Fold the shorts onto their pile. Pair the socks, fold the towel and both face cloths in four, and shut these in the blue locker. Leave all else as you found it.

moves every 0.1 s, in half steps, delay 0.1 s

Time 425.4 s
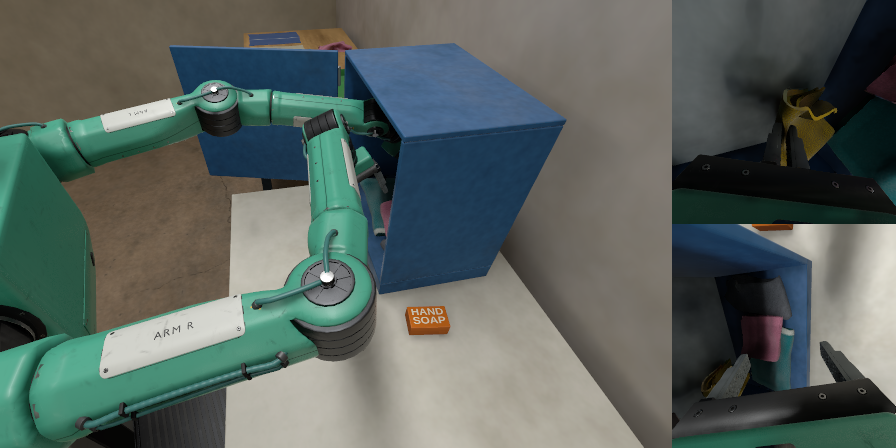C544 R519631401541590512414543472096e498583302 L564632460573562530444579474007e431586433

L492516489
L483514491
L471510495e485484524
L463508498
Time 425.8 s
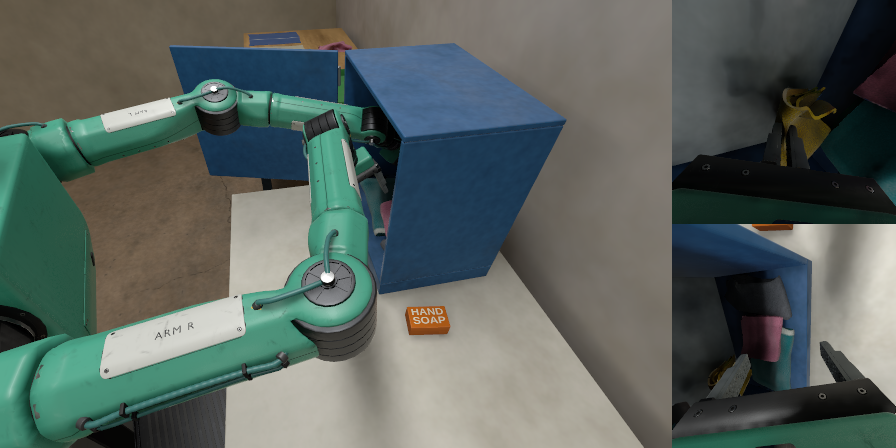C544 R520631401541590512414543472096e498583302 L562635458573561530444579474007e430587435

L462508496
L462506496
L462504499
L460502497
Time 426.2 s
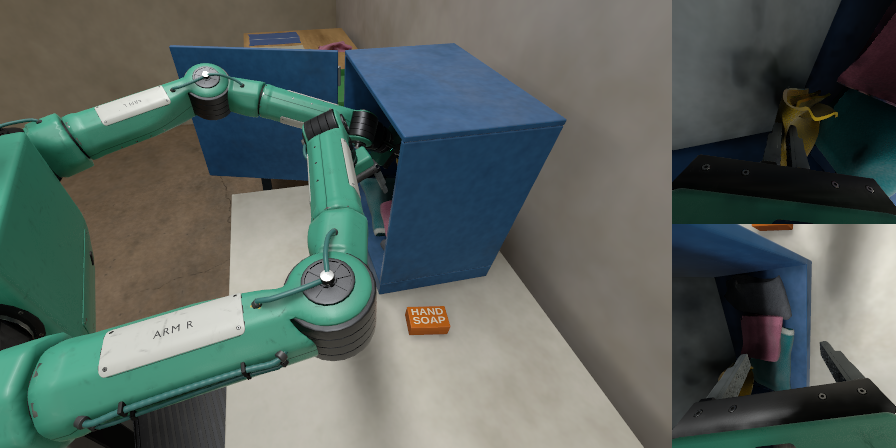C544 R519631401541590512414543472096e498583302 L555637458573561530444579474007e425581443

L459502499
L463504498
L467508500
L469510499
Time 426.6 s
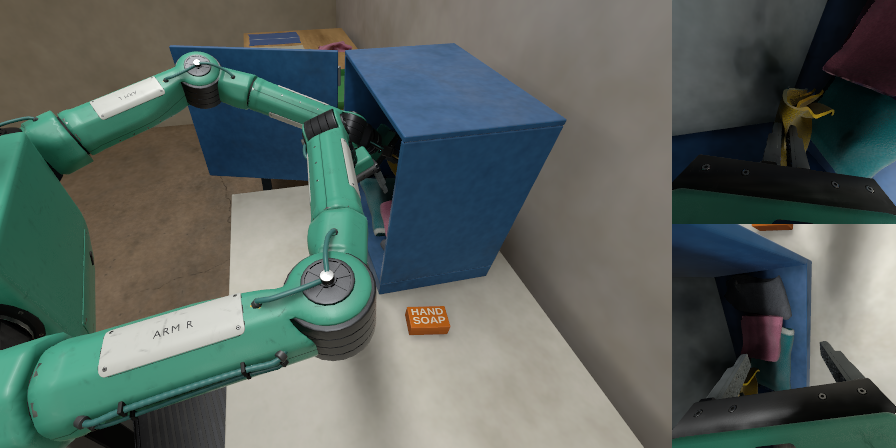C544 R519631401541590512414543472096e498583302 L548638458573561530445579474007e419576449

L472510499
L480506497
hold
hold
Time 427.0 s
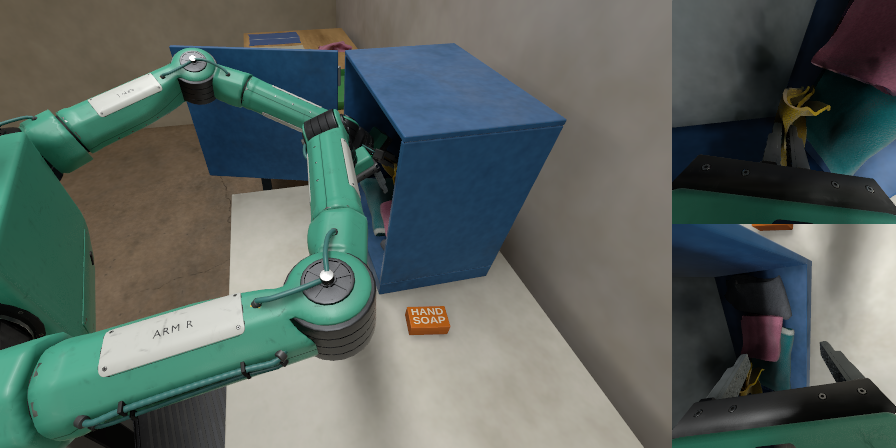C544 R519631401541590512414543472096e498583302 L543640458573561530444579474007e416576452

hold
hold
hold
L499498498
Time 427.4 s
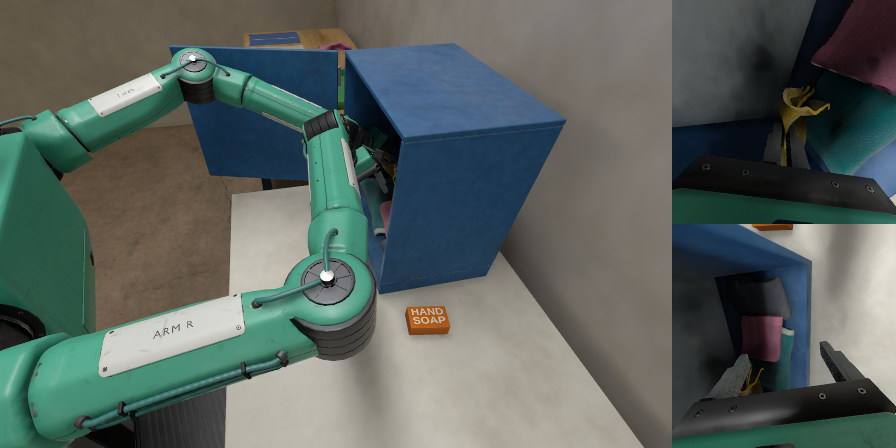C544 R519631401541590512414543472096e498583302 L543640458573561530444579474007e416576453

L500498500
hold
hold
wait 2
L491500504500500503500
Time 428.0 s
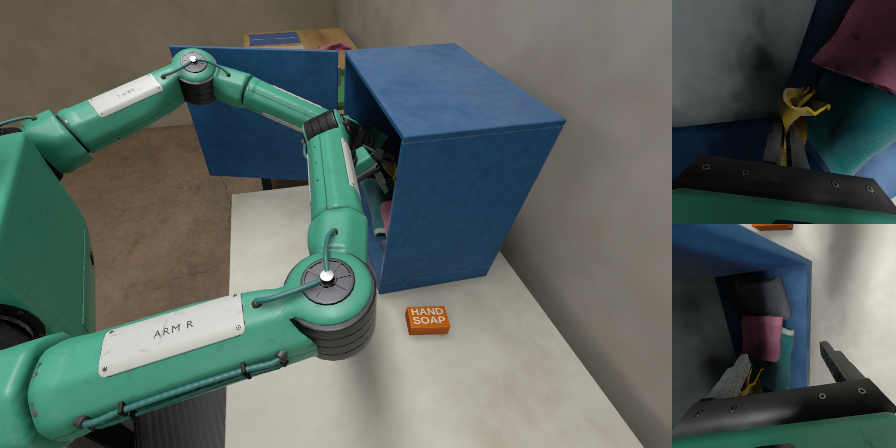C544 R519631401541590512414543472096e498583302 L544640458573561530444579474007e416576452

L484502512
L478504514
L477504513498500501500
L474504509
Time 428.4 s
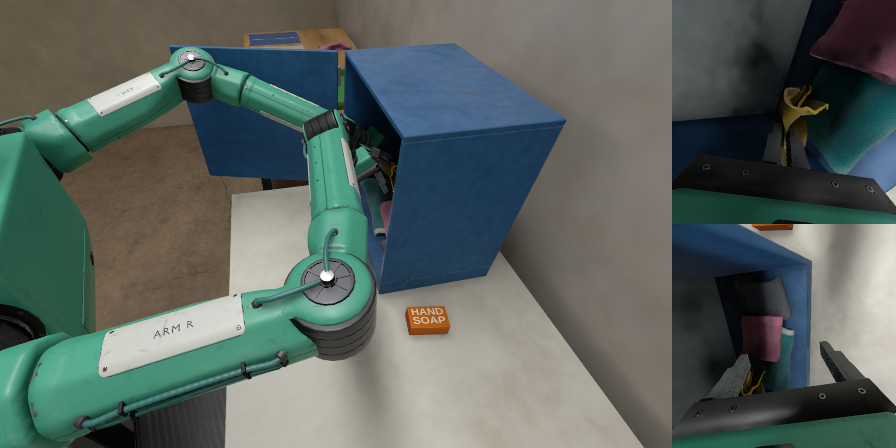C544 R519631401541590512414543472096e498583302 L541641460572562530444578474007e414576454

L475506507500500503500
L474506502
L473506501500500503500
L473506501498500504500
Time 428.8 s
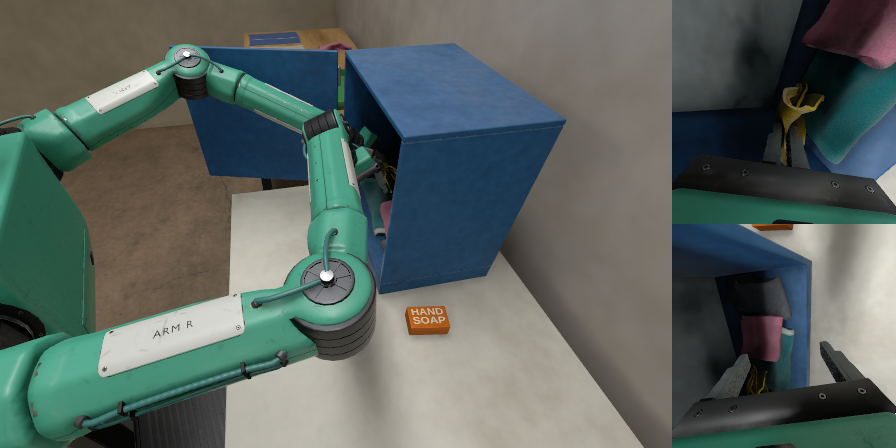C544 R519631401541590512414543472096e498583302 L536643462572563530443578473007e410575457

L476506498
L483502498
L492500496
hold
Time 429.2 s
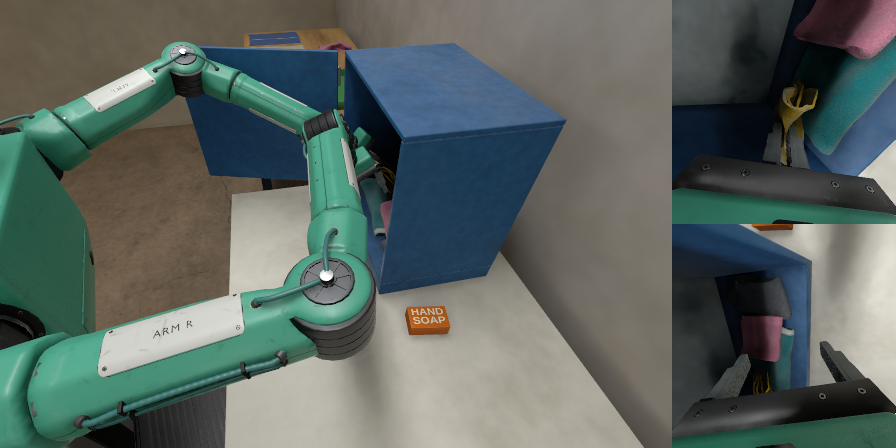C544 R519631401541590512414543472096e498583302 L532644462571564529442577473007e407575460

hold
hold
hold
L484504492496500508500
L472510486493500518500
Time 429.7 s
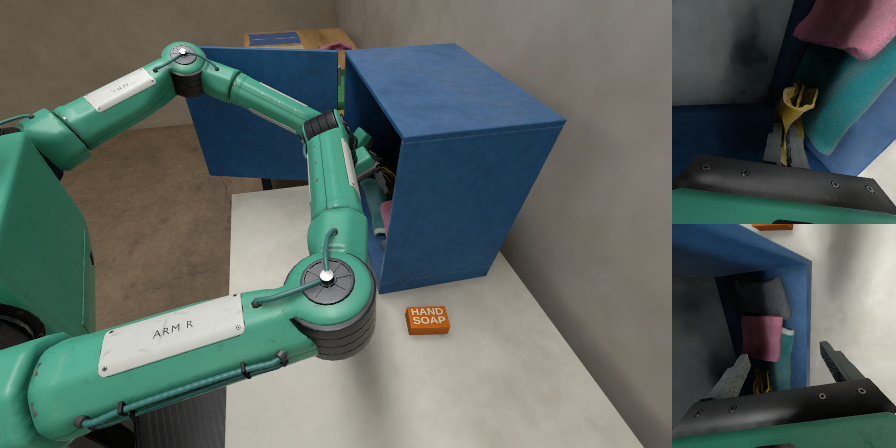C544 R519631401541590512414543472096e498583302 L532644462571565529441576473007e407575460

L466512485491500522500
L465512484491500522500e502492496
L465512484491500522500e504492495
L465512484491500522500
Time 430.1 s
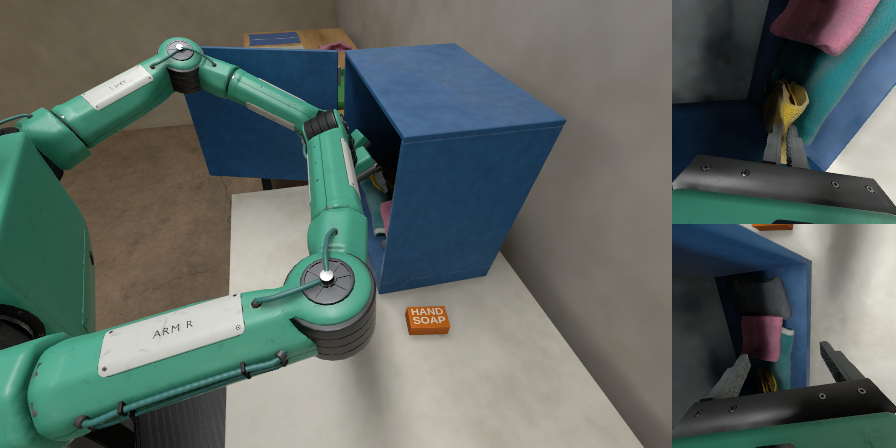C544 R519631401541590512414543472096e498583302 L526647459560576525431565468007e406572460

L461506482491500524500
L455496481491500524500
L453488478491500524500
L451488479491500524500
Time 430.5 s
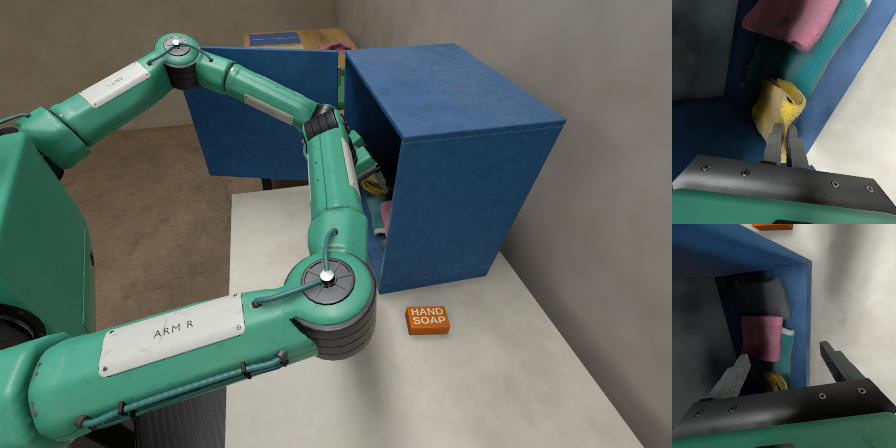C544 R519631401541590512414543472096e498583302 L518648455547586519422551465007e405570461

L453490478489500526500
L453490478489500526500
L458486481491500522500
L464478485493500518500
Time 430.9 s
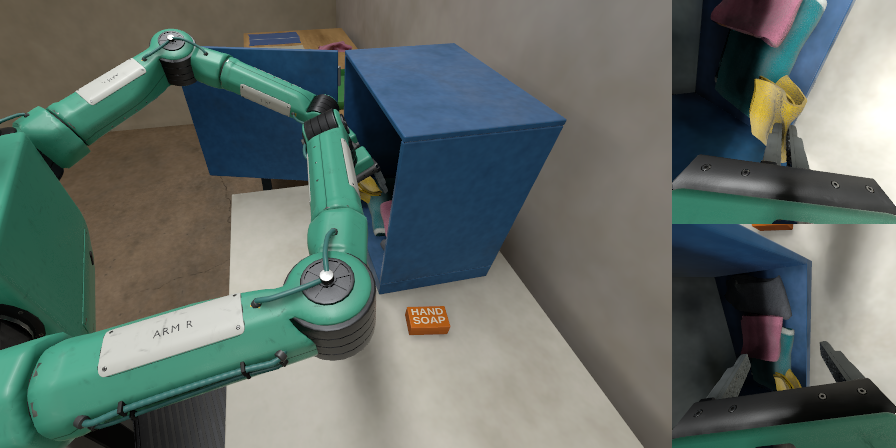C544 R519631401541590512414543472096e498583302 L508646451532594513414534462007e403568462

L466474488492500516500
L467474490492500516500
L467478490493500518500
L468476487495500516500
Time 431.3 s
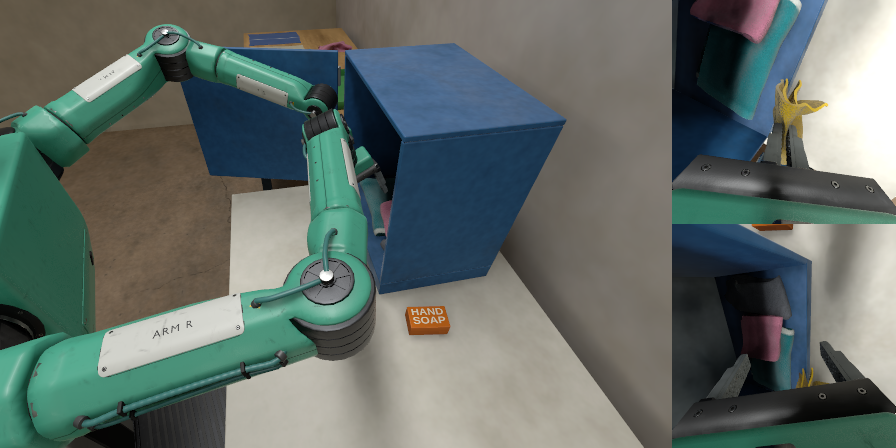C544 R519631401541590512414543472096e498583302 L501642449521597508411522460007e401566462

L466476485495500516500
L468476487494500515500
L480484493496500511500
L492492496
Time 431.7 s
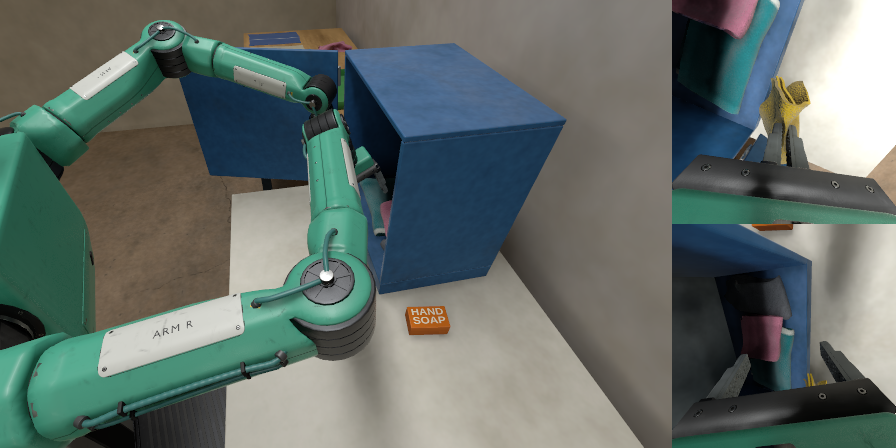C544 R519631401541590512414543472096e498583302 L495637447511599504409511460007e400564463

hold
hold
hold
hold
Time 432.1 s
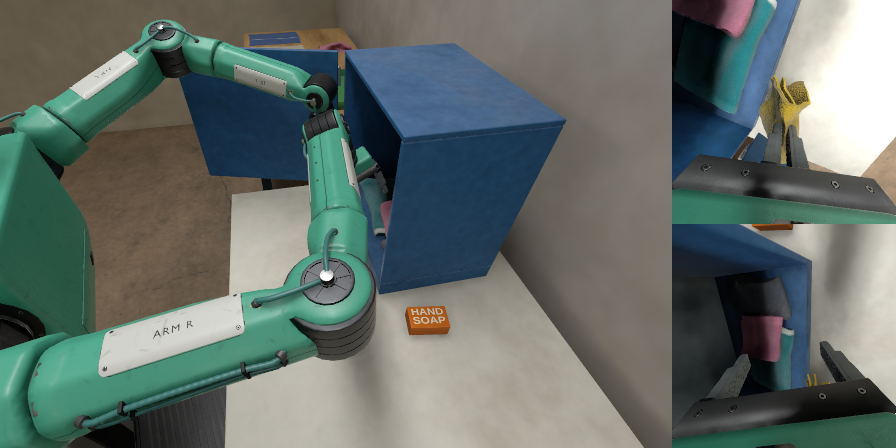C544 R519631401541590512414543472096e498583302 L495637447510599504409510460007e400564462

hold
hold
hold
hold
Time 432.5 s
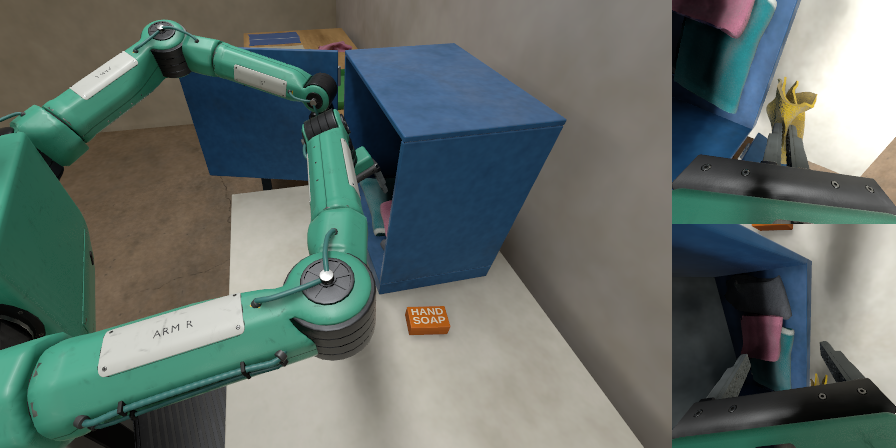C544 R519631401541590512414543472096e498583302 L495637447510599504409510460007e400564462

hold
hold
hold
hold
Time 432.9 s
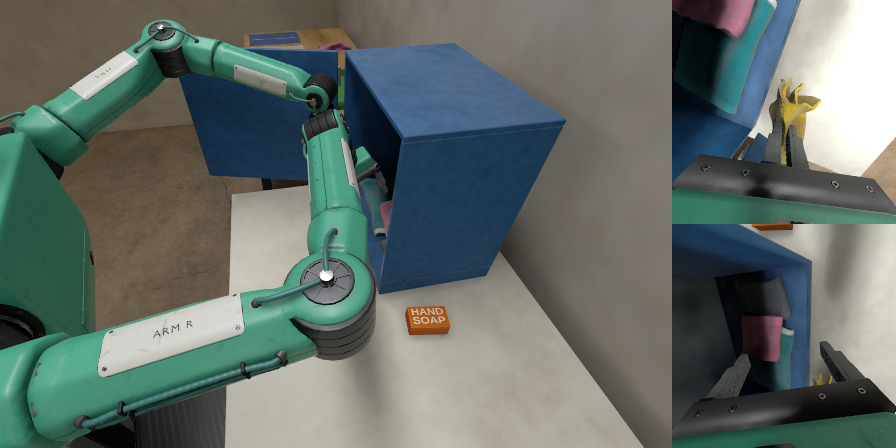C544 R519631401541590512414543472096e498583302 L495637447510599504409510460007e400564462

hold
hold
hold
hold
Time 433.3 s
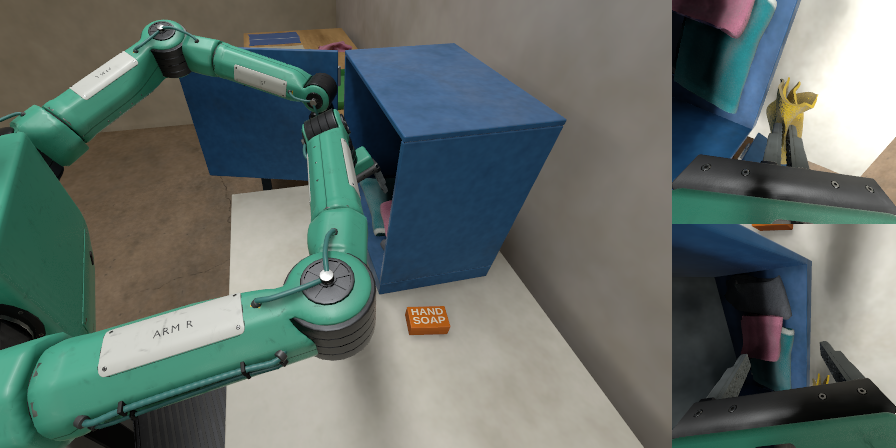C544 R519631401541590512414543472096e498583302 L495637447510599504409510460007e400564462

hold
hold
hold
hold
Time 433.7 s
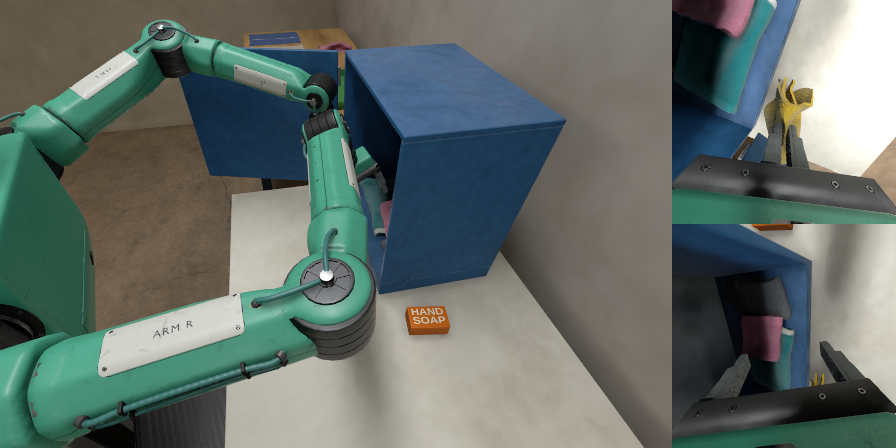C544 R519631401541590512414543472096e498583302 L495637447510599504409510460007e400564462

hold
hold
hold
hold
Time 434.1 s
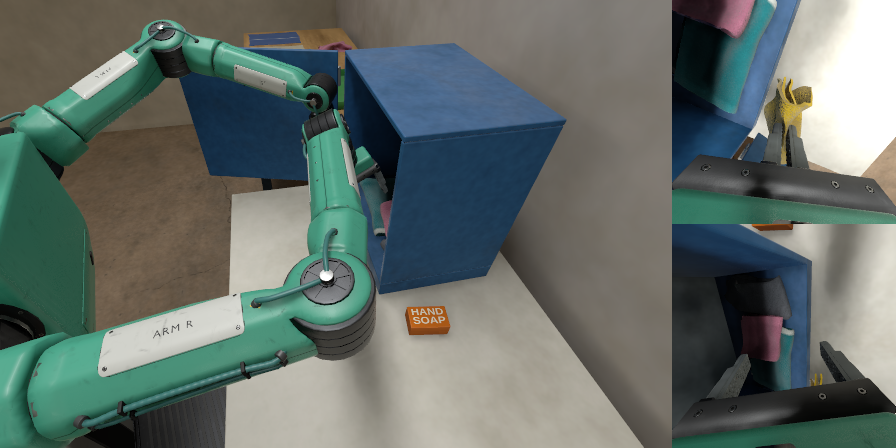C544 R519631401541590512414543472096e498583302 L495637447510599504409510460007e400564462

hold
hold
hold
hold
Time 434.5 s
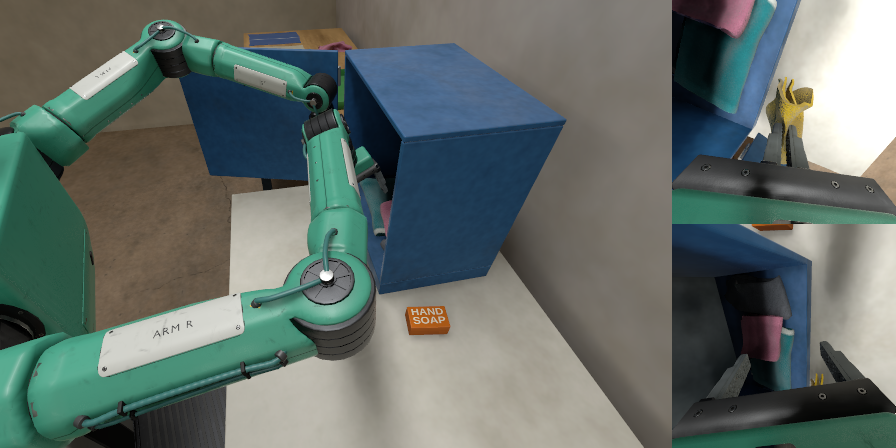C544 R519631401541590512414543472096e498583302 L495637447510599504409510460007e400564462

hold
hold
hold
hold
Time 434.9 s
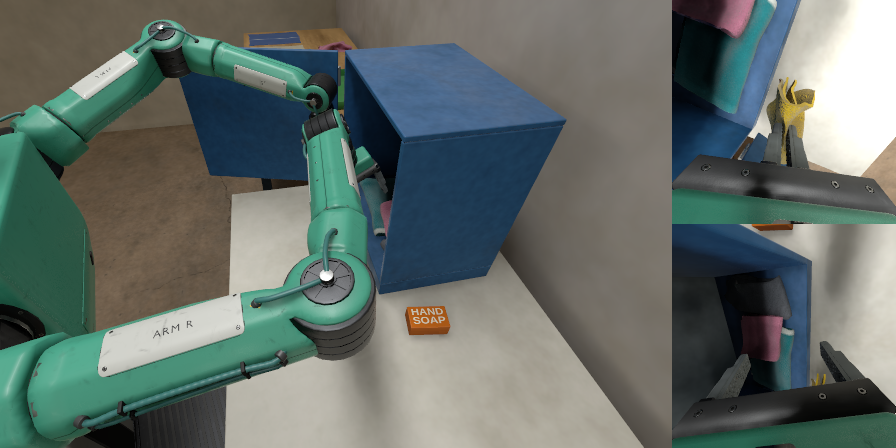C544 R519631401541590512414543472096e498583302 L495637447510599504409510460007e400564462

hold
hold
hold
hold
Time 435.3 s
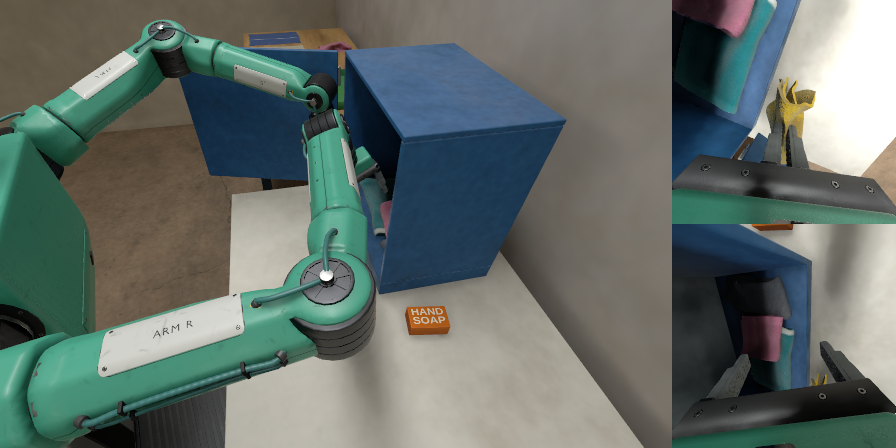C544 R519631401541590512414543472096e498583302 L495637447510599504409510460007e400564462

hold
hold
hold
hold
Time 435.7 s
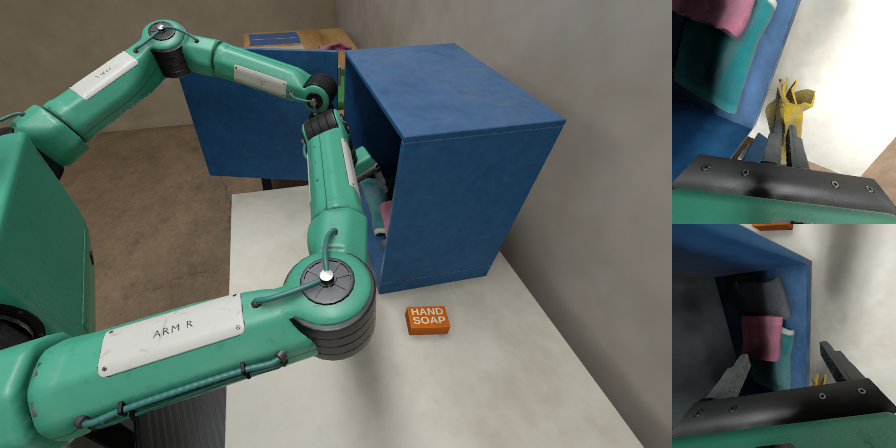C544 R519631401541590512414543472096e498583302 L495637447510599504409510460007e400564462

hold
hold
hold
hold
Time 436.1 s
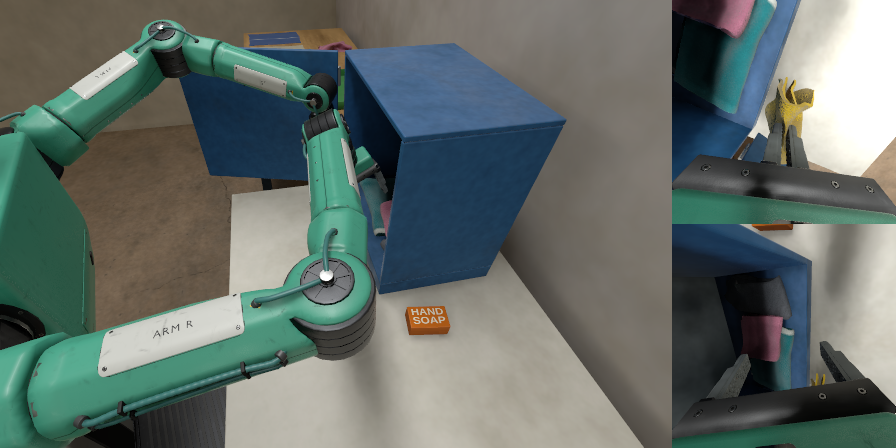C544 R519631401541590512414543472096e498583302 L495637447510599504409510460007e400564462

hold
hold
hold
hold
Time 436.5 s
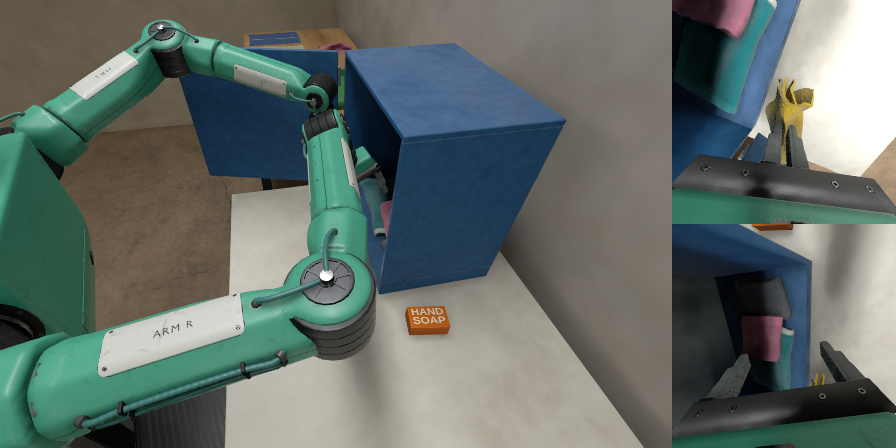C544 R519631401541590512414543472096e498583302 L495637447510599504409510460007e400564462

hold
hold
hold
hold
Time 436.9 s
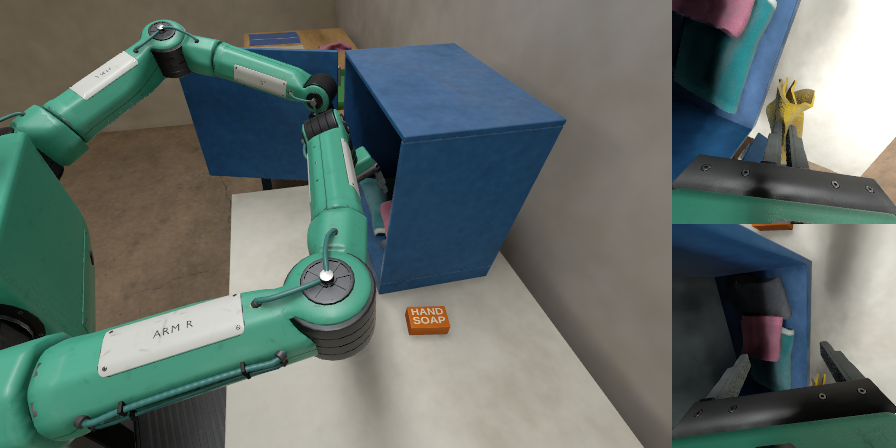C544 R519631401541590512414543472096e498583302 L495637447510599504409510460007e400564462

hold
hold
hold
hold
hold
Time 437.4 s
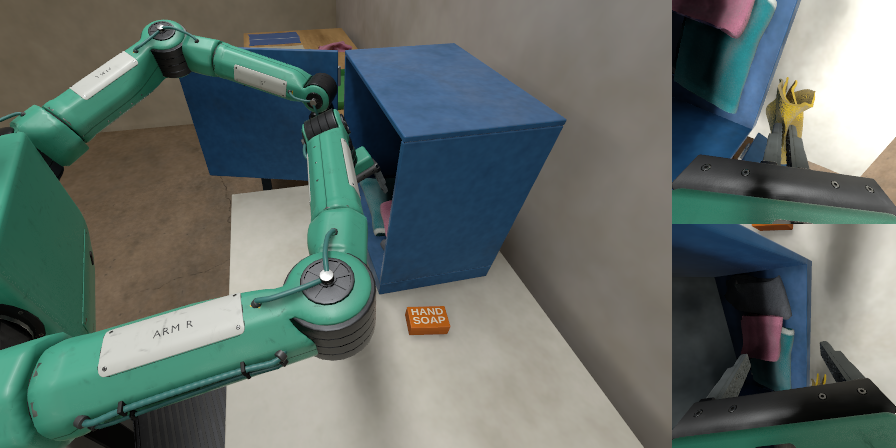C544 R519631401541590512414543472096e498583302 L495637447510599504409510460007e400564462

hold
hold
hold
hold
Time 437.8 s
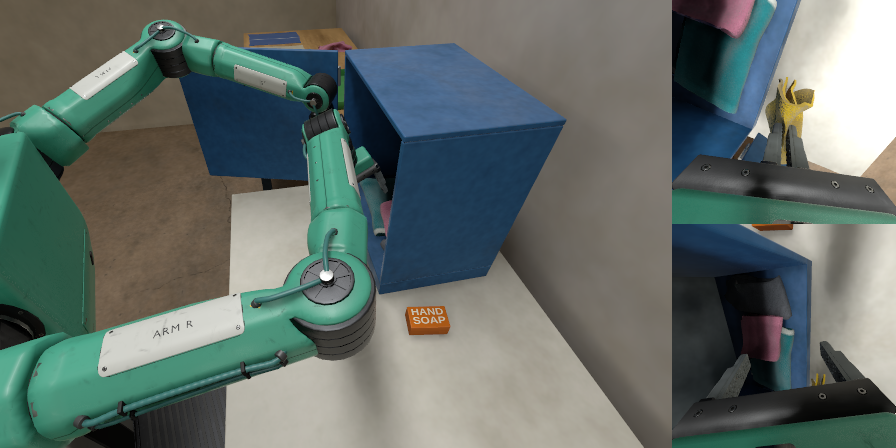C544 R519631401541590512414543472096e498583302 L495637447510599504409510460007e400564462

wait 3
L517502502502500496500e517506489
L536506508504500492500e527508482
L547510509506502491500
L547508509504502489500
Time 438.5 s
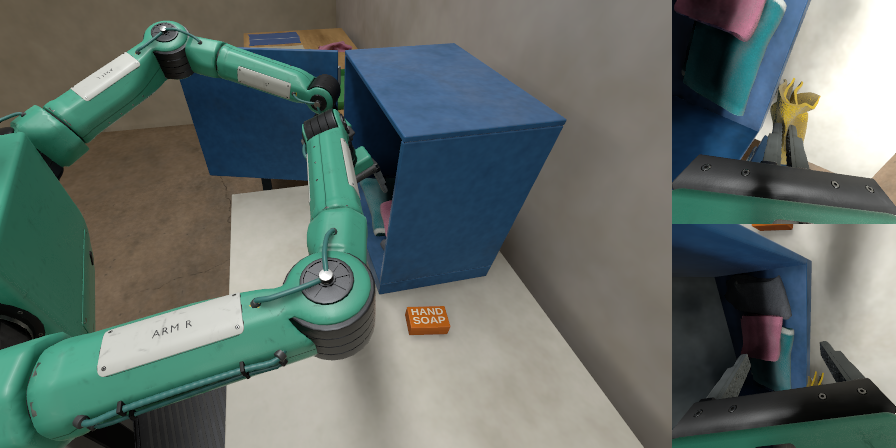C544 R519631401541590512414543472096e498583302 L500638448513599505409514460007e402564461

L548506507504502489500
L546506508504502489500
L546508508504502489500
L546506511504502489500
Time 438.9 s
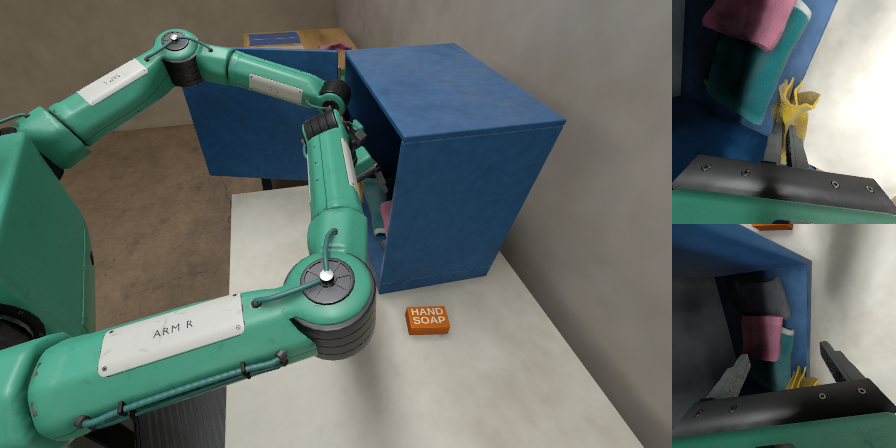C544 R519631401541590512414543472096e498583302 L510640450520598508410521462007e408567458

L543508507506502488500
L540506507508502487500
L538506507508502487500
L536506508506502488500
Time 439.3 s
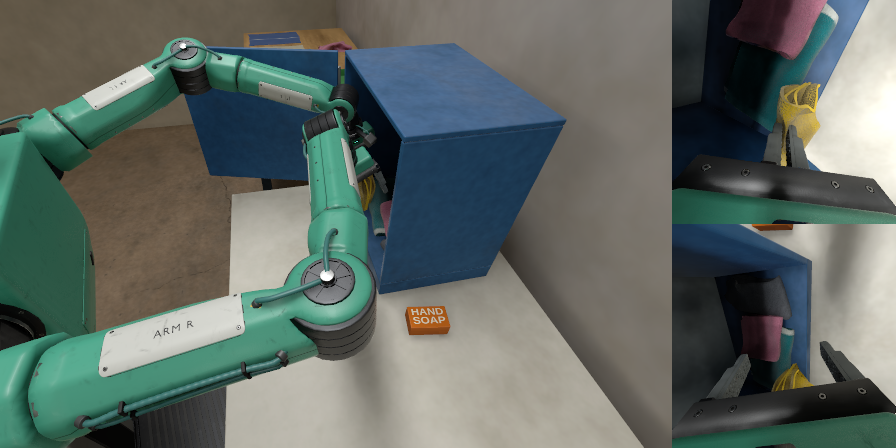C544 R519631401541590512414543472096e498583302 L519642452528595511412530464007e412571454

L536506508506502488500
L538506507506504485500
L538506507506504485500
L536506508508502487500
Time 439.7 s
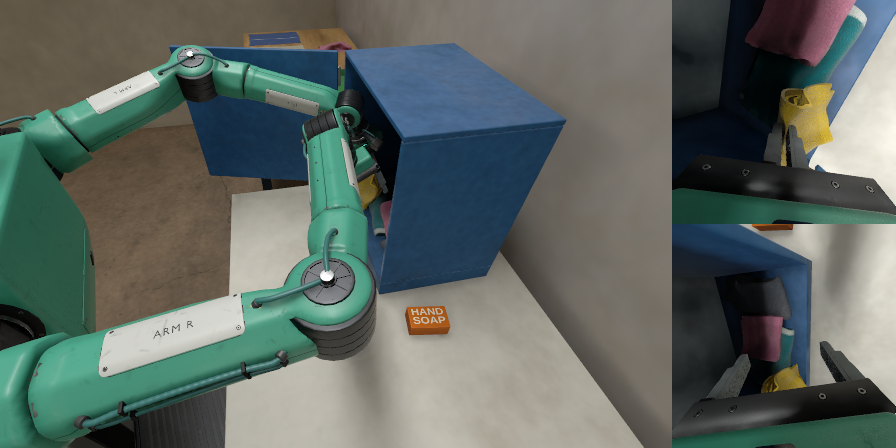C544 R519631401541590512414543472096e498583302 L527644454536592514414539467007e416574452

L535504506506500488500
L531508504506502488500
L529508505506502488500
L529508505506502488500
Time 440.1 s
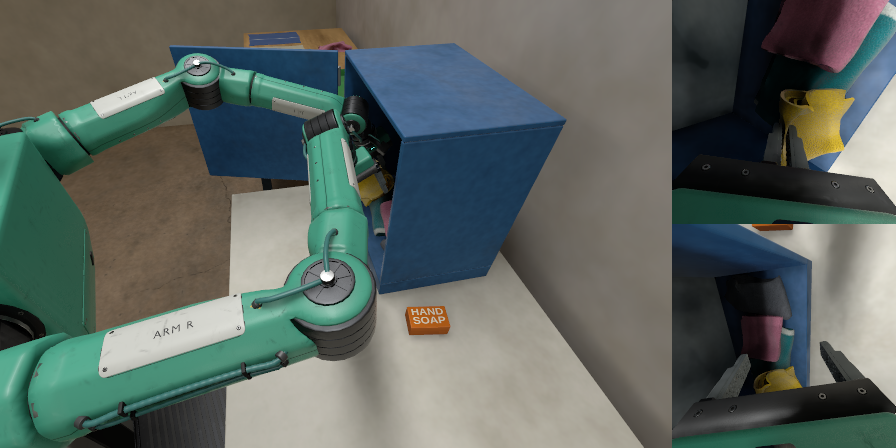C544 R519631401541590512414543472096e498583302 L535646456543589518417546470007e419577449

L530506503504500489500
L528508504504500489500
L529506505506500488500
L526506505506502488500
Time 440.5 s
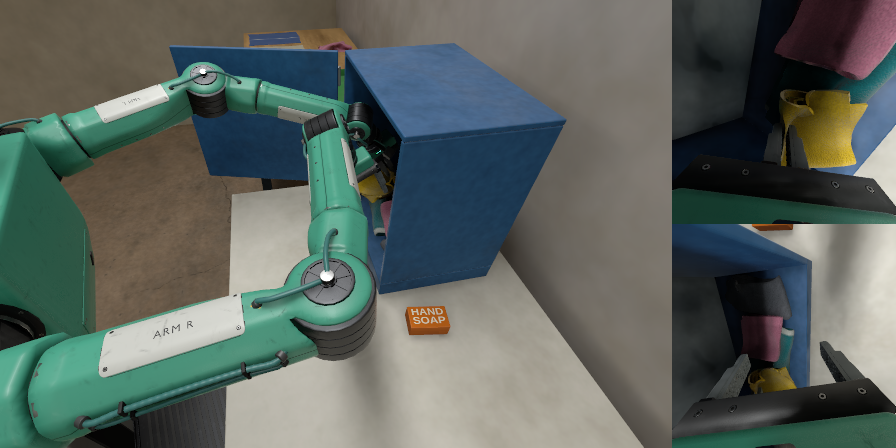C544 R519631401541590512414543472096e498583302 L541648457549585520420553472007e422581446

L515504504
hold
hold
L498496497
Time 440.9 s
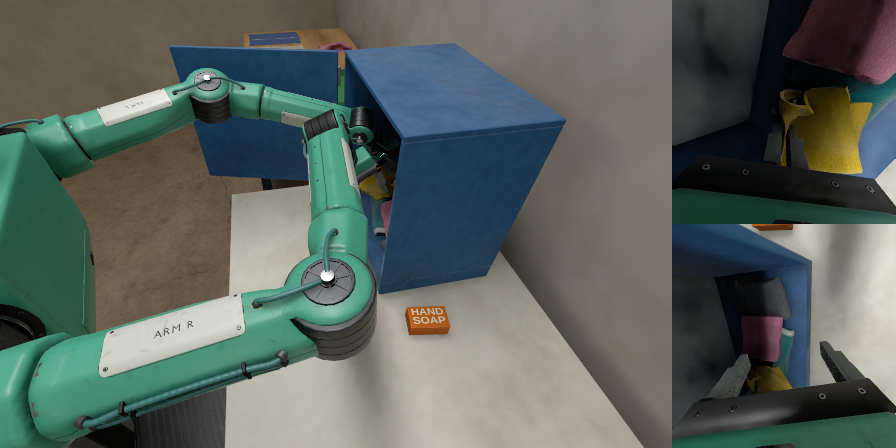C544 R519631401541590512414543472096e498583302 L544650458553582521422557473007e424584444

hold
hold
L507502502504504495500
L516504505507508492500
L520506507510510493500
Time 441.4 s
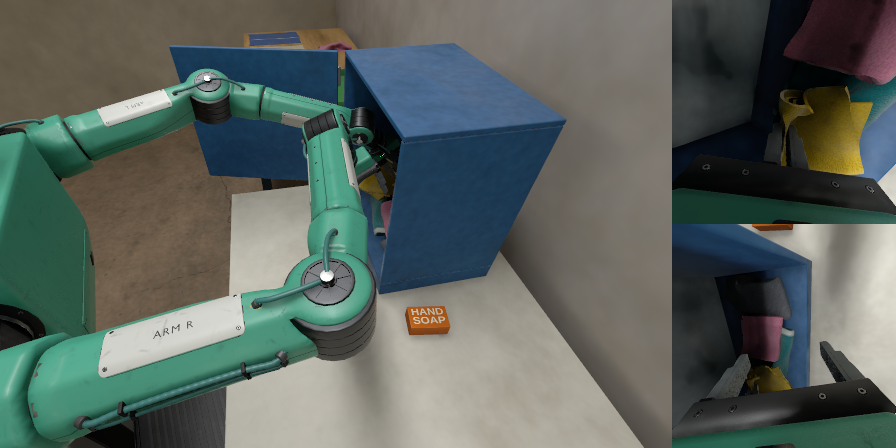C544 R519631401541590512414543472096e498583302 L546650459554581522423558476007e424584444

L520506507508510494500
L520506507508510494500
L519506505508508494500
L516508505508508494500
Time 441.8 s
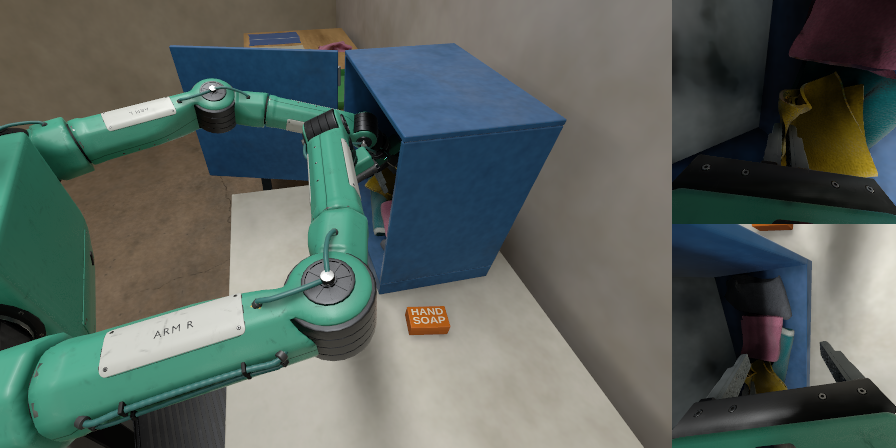C544 R519631401541590512414543472096e498583302 L551652460559578522423562484007e426589441

L514508505508506494500
L511510504507506492500
L512512503508506494500
L514510505508506494500
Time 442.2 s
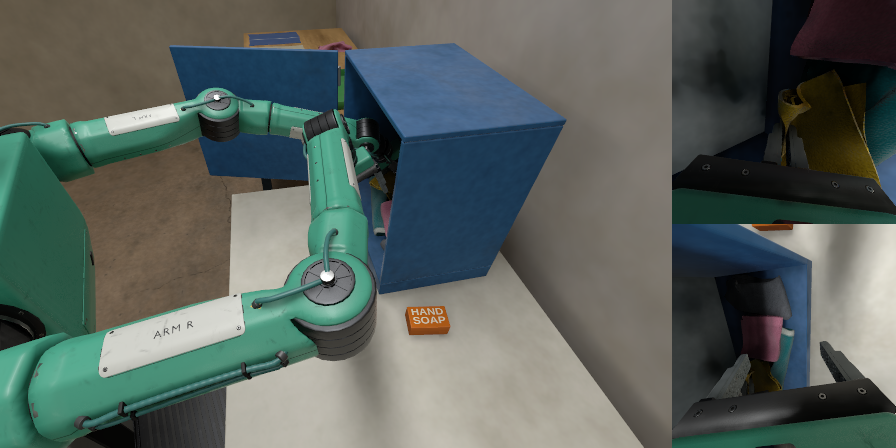C544 R519631401541590512414543472096e498583302 L554654462563574523425566491007e428593438

L511510502506504495500
L506504501
hold
hold
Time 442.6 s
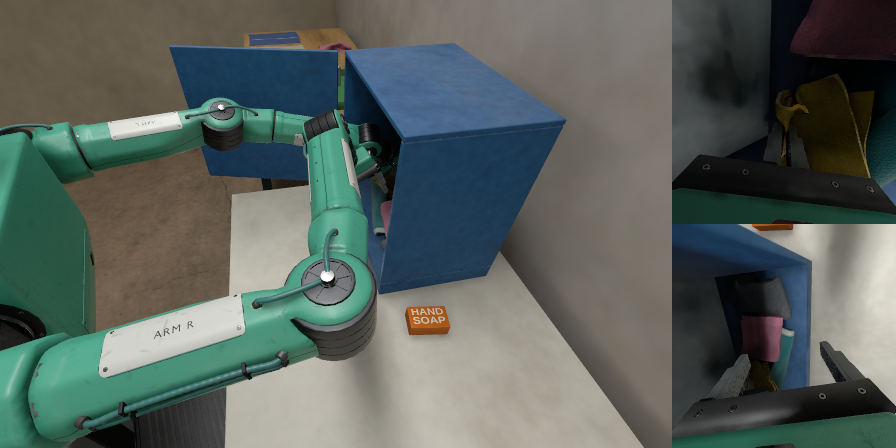C544 R519631401541590512414543472096e498583302 L557657463565572524427568494007e431597434

hold
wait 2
L493496498
hold
L493496498
